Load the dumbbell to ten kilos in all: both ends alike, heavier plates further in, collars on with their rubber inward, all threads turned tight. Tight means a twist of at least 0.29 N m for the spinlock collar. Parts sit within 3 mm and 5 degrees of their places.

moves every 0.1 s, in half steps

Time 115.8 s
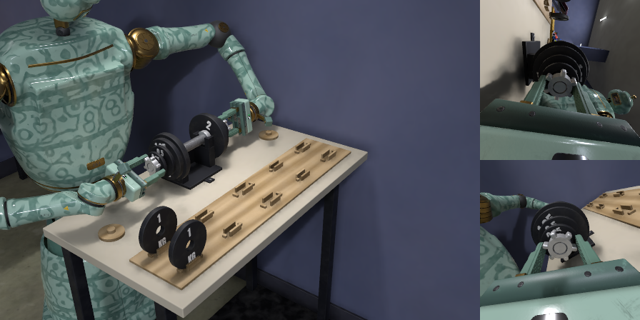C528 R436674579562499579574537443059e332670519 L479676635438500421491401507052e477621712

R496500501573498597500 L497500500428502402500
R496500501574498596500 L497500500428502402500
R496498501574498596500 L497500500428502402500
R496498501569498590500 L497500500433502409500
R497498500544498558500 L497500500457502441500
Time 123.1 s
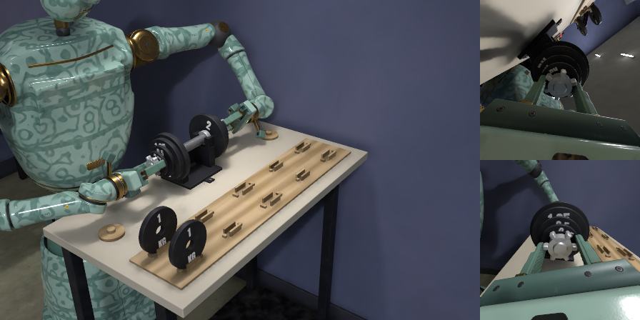C528 R437674580561499579573463443060e331676524 L479676635438500421547420463052e477621712

R501500499540500553490 L497498500460502447460
R500500500557500576490 L497500500443502424460
R500500500569500590500 L497500500431502410460
R500500500574500596500 L497500500427502403500
R500500500573500597500 L499500499427502403500
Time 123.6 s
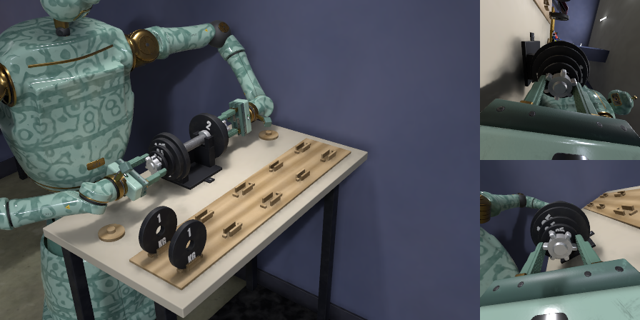C528 R437674580561499579570546446060e333672521 L479676635439500421483402514052e477621711

R499500499573500597500e510470473 L499500499428502402500
R499500499573500597500 L499500499428502402500
R497500500573500597500 L499500499428502402500
R497500500569500590500 L499500499431502407500
R497500500544500558500 L499500499457502441500
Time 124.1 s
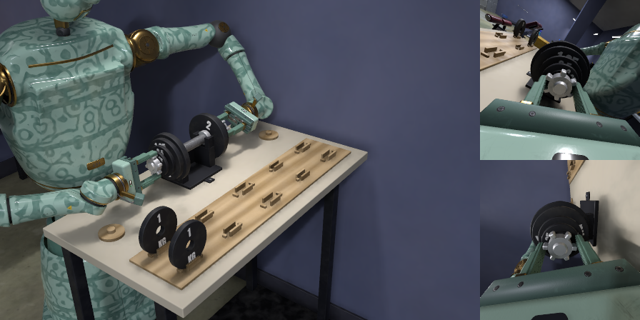C528 R437674580561500579500600501060e335665514 L479676634439500421423475559052e477621712

hold
L500500500499502496500
hold
hold
R500500500500500500500
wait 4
R499498499499500499510 L499500499503502500518
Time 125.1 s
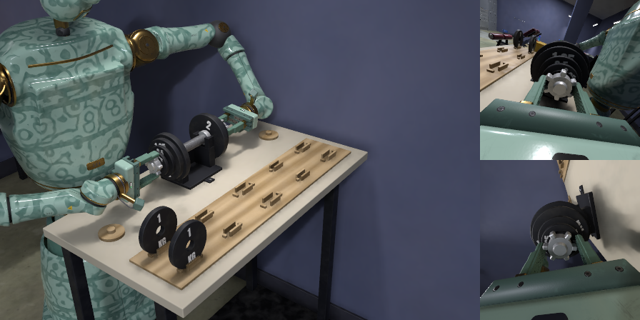C528 R437675580561500579490599508060e336664514 L479676634439500421422487561052e477621711

R499498499496500493500 L499498499506502506500
R499498499480498472500 L497500500521502527500
R497500500460498447500 L497500500541500552500
R499498501443500424500 L499500501559500574500
R499498501433500411500 L499498501567498589500
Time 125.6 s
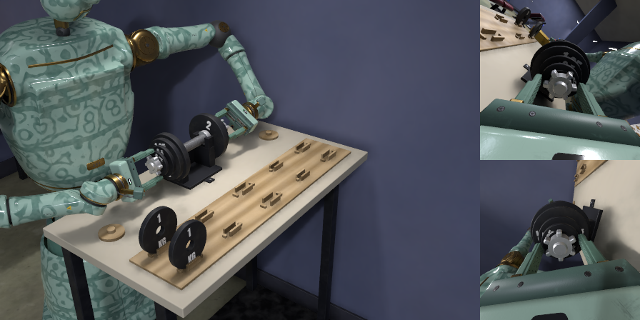C528 R437674580561499579533591476070e334667516 L478676634438501422439438548070e477621711

R500500500428500404500 L499498501572498596500
R500500500427500403500 L500498500573498597500
R501498501427500403500 L500500500573498597500
R500498500427500403500 L499500501574498596500
R499500501427500403500 L499498501574498596500
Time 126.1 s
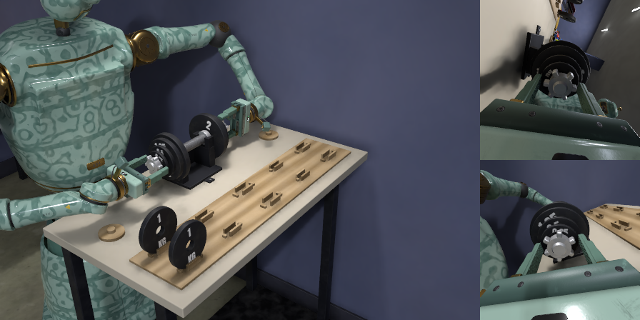C528 R437675580561499579579503439070e332674523 L478676634438501421516402486070e477621711

R499500501431500410500 L499498501569498590500
R499498501457500444500 L497500500543498559500
R500498500484500479500 L499500499517500522500
hold
L500498500
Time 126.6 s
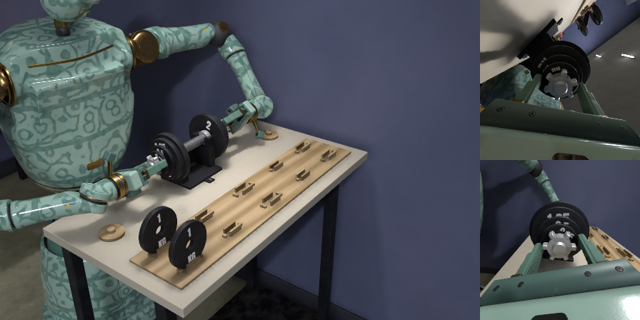C528 R437674580561499579573461444070e332677526 L478676634438501421548421462070e477621711

R499500501500500500460 L500498500499500499460
R499500501501500501460 L501498501499500499460
R500498500506502506460e500496494 L501500501494500494460
R500498500521502527490 L499498501479500473460
R501498501540502553490 L499498501460500449460
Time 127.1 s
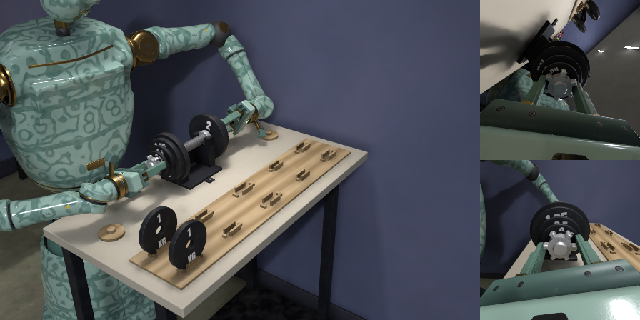C528 R437674580561499579577478440060e332676525 L478676634438500421536411471052e477621711

R501498501557502576490 L499498501443500427460
R501498501569502587500 L499498501431502410500
R501500501573502594500 L499498501427502403500
R500500500574500596500 L500500500427502403500
R499500501573500597500 L500500500427502403500
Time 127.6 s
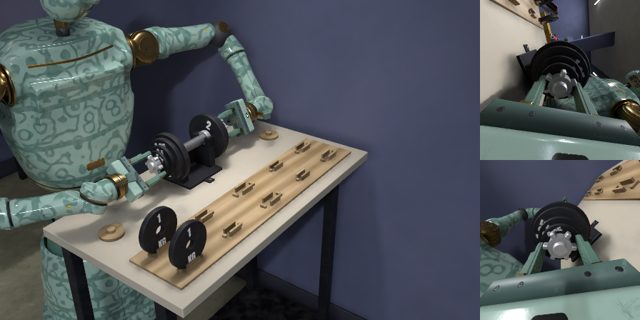C528 R437674580562499579554573459060e333672520 L478676634439500421458415532052e477621711

R499500501573500597500e510468473 L500500500426502402500
R499498501574500596500 L500500500427502403500
R499498501569500590500 L500498500433502409500
R499498501544498558500 L500498500457502441500
hold
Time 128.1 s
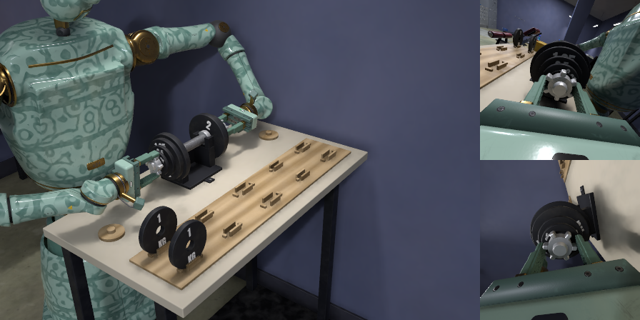C528 R438674581562499579491599508060e335665514 L478676634439500421422486560052e477621711

R499498501503500503500 L501498501499502496500
hold
hold
L500500500500500500500
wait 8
R499498501500500497510 L499498501501500501518
R499498501496500493500 L499498501506502506500
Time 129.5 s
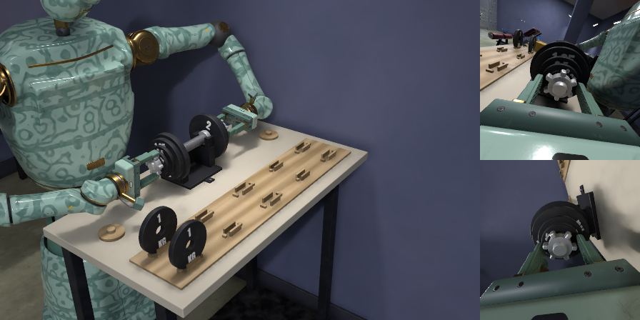C528 R438674581562499579491599508070e335665514 L478676634439500421422486561069e477621711

R499498501480500472500 L499500501521502527500
R500500500461500448500 L500500500539500552500
R500502500443500427500 L500500500557498576500
R500500500430500412500 L499498501569498590500
R500498500426500404500 L499498501572498596500
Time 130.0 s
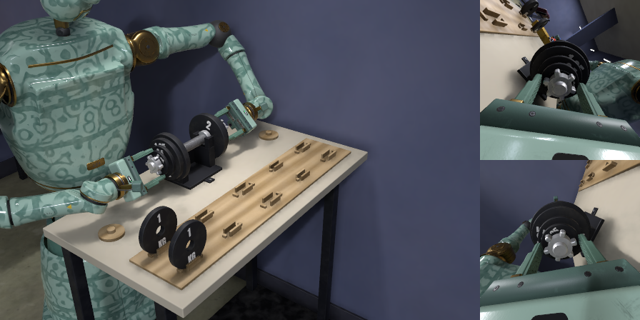C528 R438674581561500579547580464070e334669518 L478676634438500421451422538069e477621711

R500498500427500403500 L499500501573498597500
R500500500427500403500 L500500500574498598500
R500500500427500403500 L499498501574498598500
R499498501426500404500 L497498500573498597500
R499498501430500409500 L497498500569500590500
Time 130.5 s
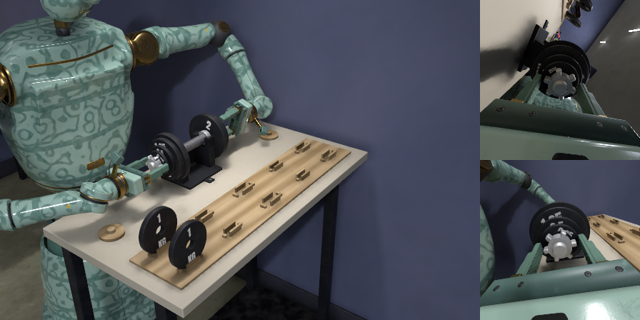C528 R438674581562499579578482439070e332676525 L478676634439500421533409474069e477621711

R500498500456500442500 L500500500544500558500
R500500500484500479500 L500500500517500522500
hold
R499500501500500500500
R499498501500500500460 L500498500499500499460
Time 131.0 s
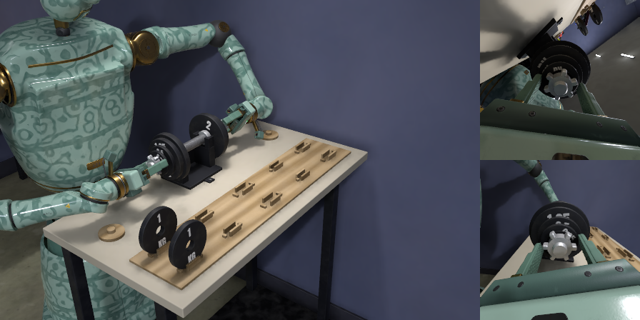C528 R438674581561499579572461443070e332678526 L478676634438500421548421462069e477621711

R500498500501500501460 L500498500499500499460
R500500500504500507460 L500500500494500494460
R500500500521500527490e503490489 L497498500479500473460
R500500500540500551490 L497498500460500447460
R500500500556500574490 L497498500443500424460
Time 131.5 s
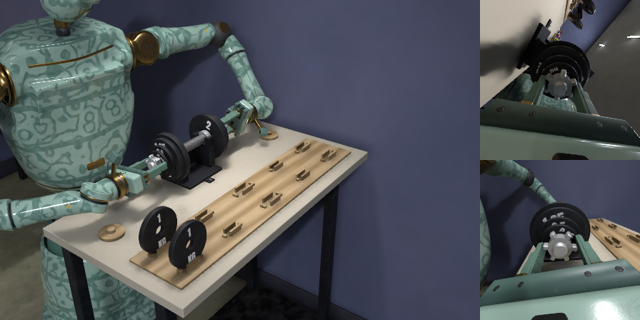C528 R438674581561499579578485439060e332676525 L478676634438500421532408475052e478621711

R500500500569500590500 L497498500431502410500
R500500500572500596500 L497498500427502403500
R500500500573500597500 L497500500426502402500
R499500501574500596500 L499500499427502403500
R499500501574500596500 L499500499427502403500
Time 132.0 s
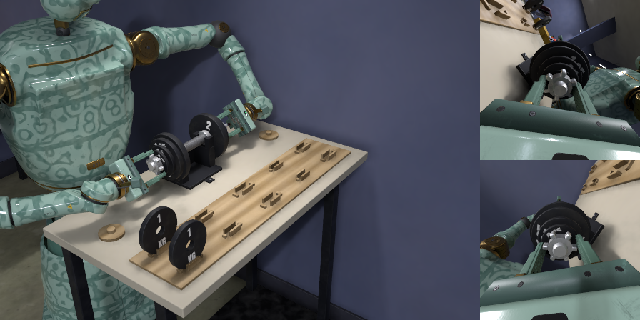C528 R438674581562499579548580463060e334670519 L478676634439500421451421538052e477621711

R499500501574498596500 L499498499427502400500
R499498501570498588500 L499498499433502409500
R497498500544500558500 L499498499458502442500
R497498500 L499498499484502476500
R497498500503500503500
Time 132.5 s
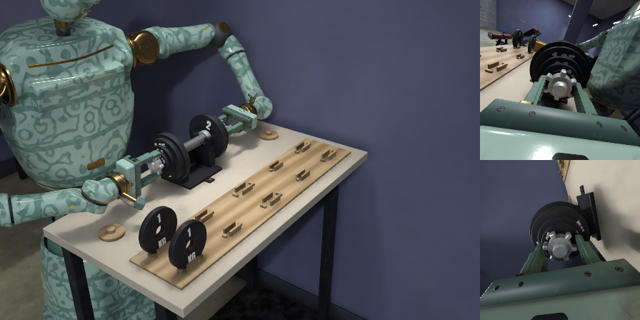C528 R438675581562500579490599508060e336666515 L478676633439500421422487561052e477621711

hold
R497498500501500499510 L499498499501500501518
hold
R497498500499498496500 L499500501503502503500
R500498500484500479500 L499500501517502520500
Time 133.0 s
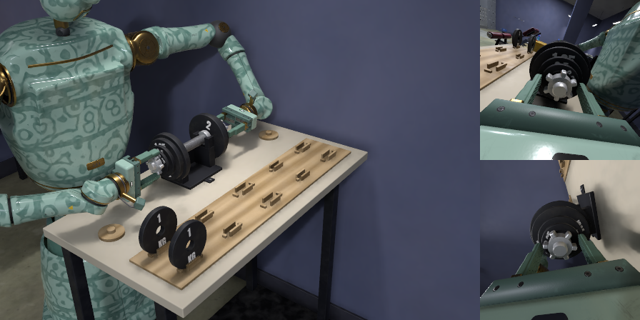C528 R438674581561499579493599507070e335666515 L478676633438500421422484561070e478621711

R501500501466500455500 L499500501534500545500
R499500501447500431500 L499500501553498569500
R499500501433500414500e493520516 L499500501564498586500
R500498500427500406500 L500498500572498596500
R500498500427500403500 L500498500573498597500
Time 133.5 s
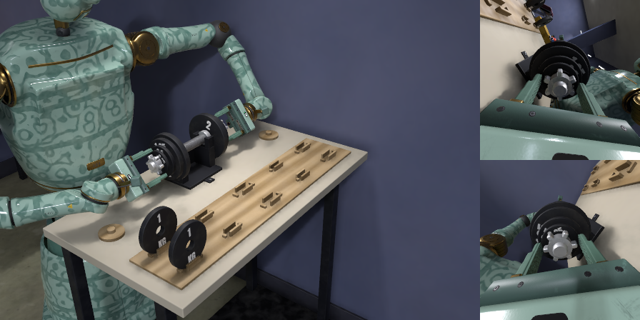C528 R438674581561499579557570457070e334671519 L478676633439500421461413530070e478621711

R500500500427500403500 L499498501573500597500
R499500501427500403500 L497500500573500597500
R500498500426500404500 L497500500573498597500
R500498500427500406500 L500498500573498594500
R499498501447500431500 L500498500553500569500
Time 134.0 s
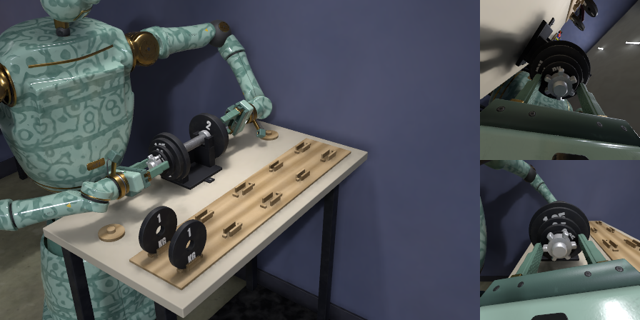C528 R438674581561499579575469442070e333677526 L478676633438500421542416467070e478621711

R499500501477500469500 L500500500523500531500
hold
hold
R500498500501500501460 L499498501500500497460
R500498500506500506460 L499498501496500493460
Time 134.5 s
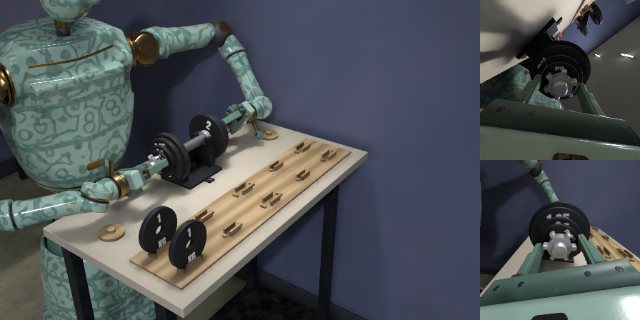C528 R438674581561499579573462443060e332678527 L478676634438500421547420463056e478621711

R500498500519500524460 L499500501481500476460
R501498499534500545490 L500500500466502455490
R501498499547500563490 L500500500453502437490
R501500499557500576490 L499498499444502426490
R501500499562500580500 L499498499440502421460
